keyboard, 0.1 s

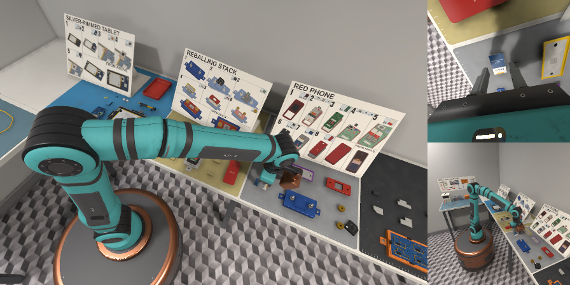R 239 741 337, 0 100 0, 43 0 90, 43. Camera 780, 5 82 57, 100 -6 0

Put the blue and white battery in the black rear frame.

> f6
